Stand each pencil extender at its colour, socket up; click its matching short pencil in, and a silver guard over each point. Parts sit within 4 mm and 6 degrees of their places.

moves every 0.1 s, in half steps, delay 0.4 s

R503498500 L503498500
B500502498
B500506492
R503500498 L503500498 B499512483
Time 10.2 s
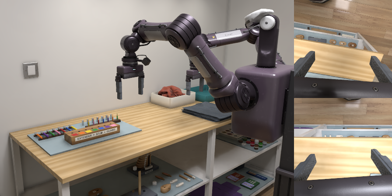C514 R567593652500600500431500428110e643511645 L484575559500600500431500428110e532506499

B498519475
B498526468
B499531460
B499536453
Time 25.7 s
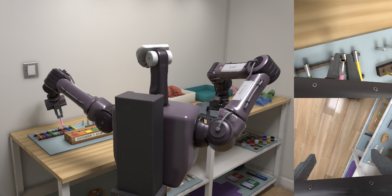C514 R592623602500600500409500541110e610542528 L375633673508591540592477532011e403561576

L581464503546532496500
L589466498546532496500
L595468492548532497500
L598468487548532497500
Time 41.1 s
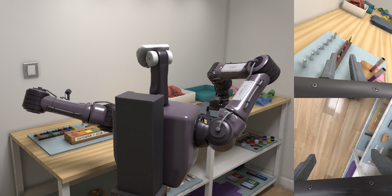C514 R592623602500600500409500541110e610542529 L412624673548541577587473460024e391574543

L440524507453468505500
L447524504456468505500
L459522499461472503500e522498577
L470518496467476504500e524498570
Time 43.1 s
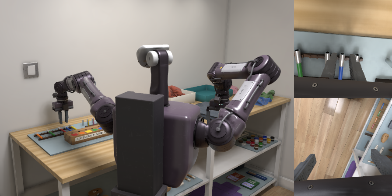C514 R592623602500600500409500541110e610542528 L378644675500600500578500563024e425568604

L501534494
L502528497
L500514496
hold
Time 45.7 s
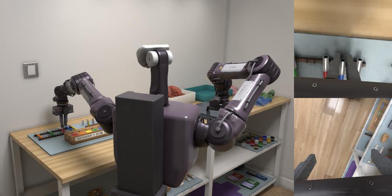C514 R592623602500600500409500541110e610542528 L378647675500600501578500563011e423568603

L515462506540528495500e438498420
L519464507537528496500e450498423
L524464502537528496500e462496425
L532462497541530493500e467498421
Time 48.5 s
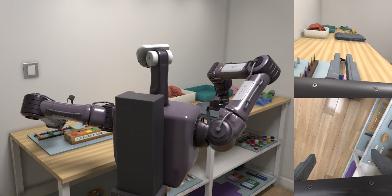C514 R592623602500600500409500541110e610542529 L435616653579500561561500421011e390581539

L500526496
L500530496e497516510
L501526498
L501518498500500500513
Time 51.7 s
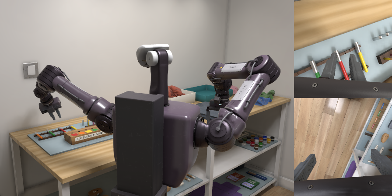C514 R592623602500600500409500541110e610542528 L369635664513589543592473527024e403556566

L475524479465476505500
L483518481470480504500
L488512484479486504500
L494504490490494501500
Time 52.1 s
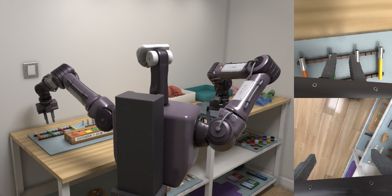C514 R592623602500600500409500541110e611542528 L361641661503599516584489554024e411559585

L501498494497498501500
hold
hold
L499514497
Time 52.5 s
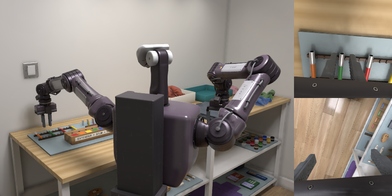C514 R592623602500600500409500541110e611542528 L358644658500600500577500563024e416565595

L499530497
L500534496
L502528497
L503514495
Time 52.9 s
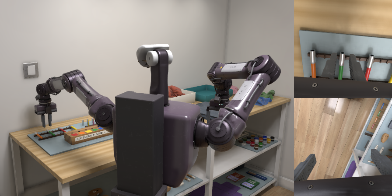C514 R592623602500600500409500541110e611542528 L358645658500600500577500563024e415566595

hold
L502496497
L502498497500500500476
hold
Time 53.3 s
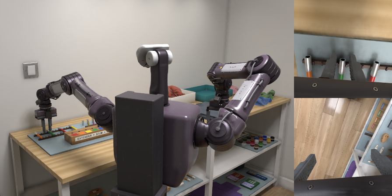C514 R592623602500600500409500541110e611542528 L358652658500600500577500563024e414568596

hold
hold
hold
hold
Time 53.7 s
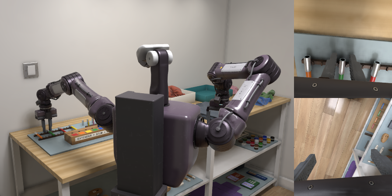C514 R592623602500600500409500541110e611542528 L358652658500600500577500563024e414568596

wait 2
L501476498
L501456498504502500500
L508444507518514497500
L513442514534526494500
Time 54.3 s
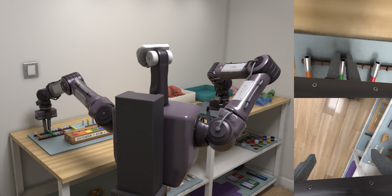C514 R592623602500600500409500541110e611542528 L358652658500600500577500563011e414568596

L516448516540530495500
L522456515540530495500e458484425
L528460516541530493500e458496420
L532462512542530492500e462500418
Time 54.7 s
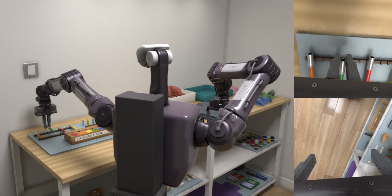C514 R592623602500600500409500541110e611542528 L359643660502600509582493557011e412561588

L539460509543532493500
L546460504546534492500
L553460500546534492500
L558460496546534492500
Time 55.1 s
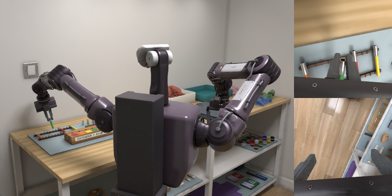C514 R592623602500600500409500541110e610542528 L364634664512592538592475532011e403558569

L563464490546534492500
L568466486545534494500
L575468481545534494500
L580468477546534492500
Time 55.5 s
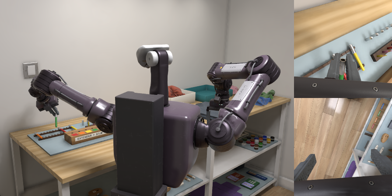C514 R592623602500600500409500541110e610542528 L374626665529573561594465497011e396563551

L584470470546536492500
L589474466546536492500
L595476463545534494500
L600478459545534494500
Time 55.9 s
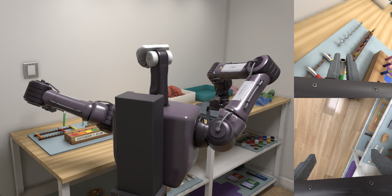C514 R592623602500600500409500541110e610542528 L390619662550548573587468462011e392572538

L598484458543532493500
L590490457538530494500
L565504468525522496500
L532518484513510498500
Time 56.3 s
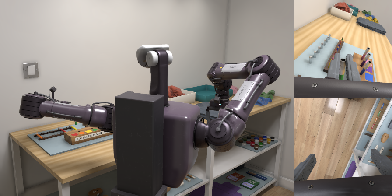C514 R592623602500600500409500541110e610542529 L410613655570519569571483432011e391582531

L511518493505504499500
hold
hold
L501498498
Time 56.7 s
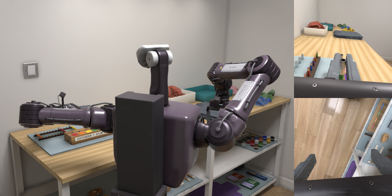C514 R592623602500600500409500541110e610542529 L427613647582501557557499418011e390588531

hold
hold
hold
L499500497
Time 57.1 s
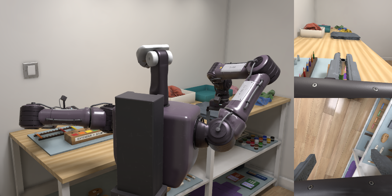C514 R592623602500600500409500541110e610542529 L427615647583500556556500417011e390589531

hold
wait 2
L501502498
L501508498
L501516498
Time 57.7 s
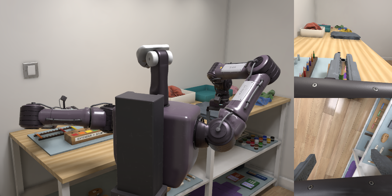C514 R592623602500600500409500541110e610542529 L427616647583500556556500417011e390589531

L502520497
L501526498
L501532498
L502528497
L502520497500500500513
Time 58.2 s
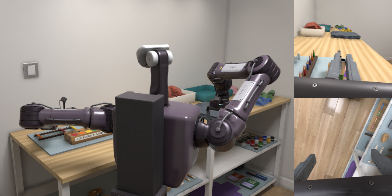C514 R592623602500600500409500541110e610542529 L427619647583500556556500417011e390590533

hold
L501500498
hold
hold
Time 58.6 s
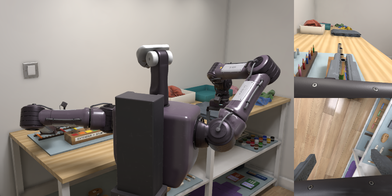C514 R592623602500600500409500541110e610542529 L427625647583500556556500417011e389591535

hold
hold
hold
L499480497
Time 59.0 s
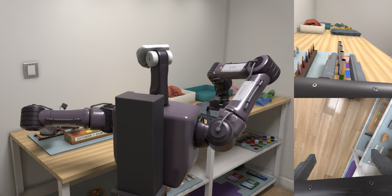C514 R592623602500600500409500541110e610542529 L427626647583500556556500417024e389591535

L494466503497496501500e502492489
L469472521482486503500e500482493
L444488541467476504500
L432500551459470507500
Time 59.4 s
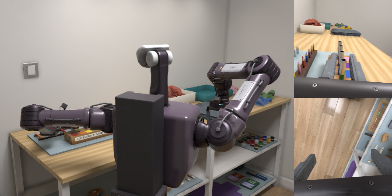C514 R592623602500600500409500541110e610542529 L427625647583500556556500417024e389591534

L432506553457468507500
L435510548457466507500
L440512544458466506500
L445512540458468506500
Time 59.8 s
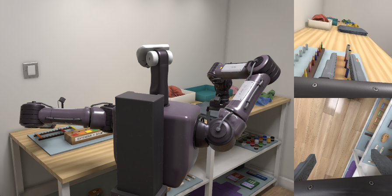C514 R592623602500600500409500541110e610542529 L418621654575512565566488426024e390585534

L449514535458468508500
L453516533458468508500
L457518531457468507500
L460520525457468507500
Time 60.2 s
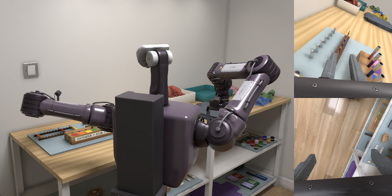C514 R592623602500600500409500541110e610542529 L404624665557539573582470452024e391575541

L465520521458468508500
L473518519461470508500e517492574
L478518515465472505500e519500575
L482518508467474504500e526496575
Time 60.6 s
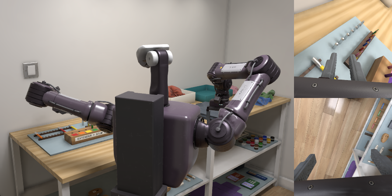C514 R592623602500600500409500541110e610542528 L394628673537565567592464484024e394568554

L485516505469478505500
L491514504472480505500
L491514504474478506500
L492518502472478505500
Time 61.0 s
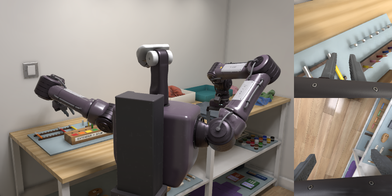C514 R592623602500600500409500541110e610542528 L387633677520584551594468515024e398566569

L495520501469478505500
L497522501466476506500e580500590
L500524500464474507500e586518591
L504524498466476506500e574540580
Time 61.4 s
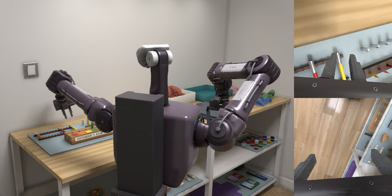C514 R592623602500600500409500541110e610542528 L384637679510594534590477537024e408563585

L505520496475482504500
L502510492485490503500
L500502493495496501500
hold
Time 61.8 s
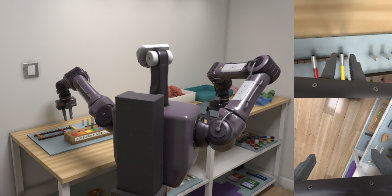C514 R592623602500600500409500541110e610542528 L384642680502600510582493557024e425566603

hold
hold
L502498497
L502500497
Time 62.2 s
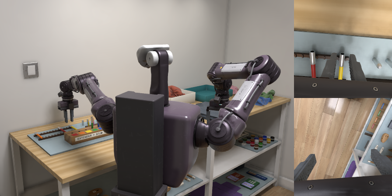C514 R592623602500600500409500541110e610542528 L384644680500600500578500563024e428570607

L500512496
L501526494
L503532495
L502528497
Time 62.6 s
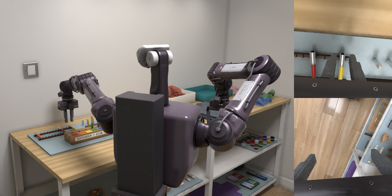C514 R592623602500600500409500541110e610542528 L384644680500600500578500563024e428570607

L500514496
L500502496
hold
L502496497500500500476
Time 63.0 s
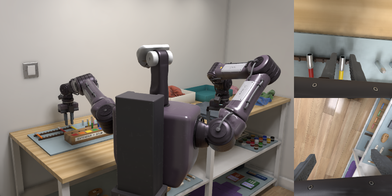C514 R592623602500600500409500541110e610542528 L384650680500600500578500563024e427572607

hold
L502498497
hold
hold
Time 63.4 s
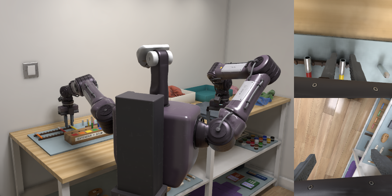C514 R592623602500600500409500541110e610542528 L384652680500600500578500563024e427573607

hold
hold
hold
hold
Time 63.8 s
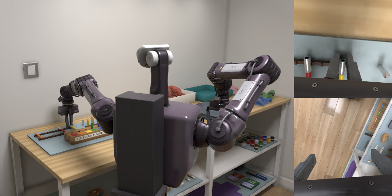C514 R592623602500600500409500541110e610542528 L384652680500600500578500563011e427573607

hold
L503496495
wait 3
L500478496
L500456496504502500500
L495444497518512497500
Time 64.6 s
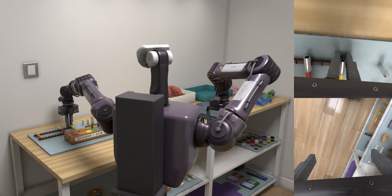C514 R592623602500600500409500541110e610542528 L385652680500600500578500563011e427572607

L489442496531524495500
L488450493536528493500e434464427
L493460492536528493500
L498466492535528492500
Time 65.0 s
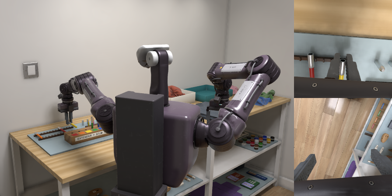C514 R592623602500600500409500541110e610542528 L384644680501600506580496560011e425566603

L502466492534526494500
L506468490534526494500e451508425
L510468487534526494500e460504426
L512466484536526493500e467502425
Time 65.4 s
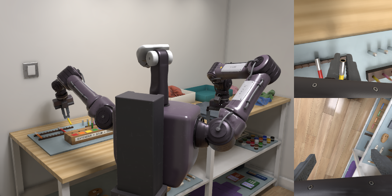C514 R592623602500600500409500541110e610542528 L382635679510594531590478537011e410561585

L515464478539528492500e471504426
L523466472540532491500e472516424
L528464468544534491500
L533466463544534491500
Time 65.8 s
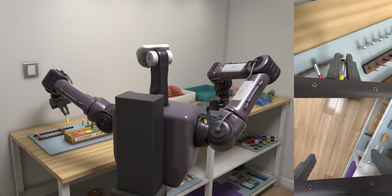C514 R592623602500600500409500541110e610542528 L383629677522583552594468511011e400561568

L538466458544534491500e480534438
L546470453544536491500e485538443
L550470450546536492500e487544451
L554472446546536492500
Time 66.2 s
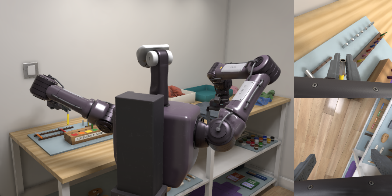C514 R592623602500600500409500541110e610542528 L389622670542561567590464477011e394566550

L560474440544536491500
L566476434544536491500
L570480432544534491500
L566486434542532492500
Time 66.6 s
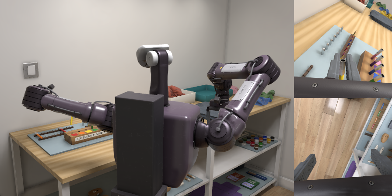C514 R592623602500600500409500541110e610542529 L400616660564534569577473442011e391575537

L559496442535528492500
L538512462521518496500
L517520482510508499500
L504514493
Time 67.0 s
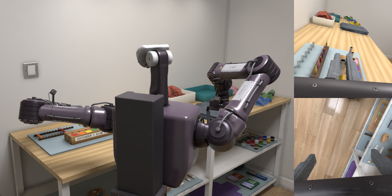C514 R592623602500600500409500541110e610542529 L414612645581507558558492419011e391586529

hold
hold
L501498498
hold
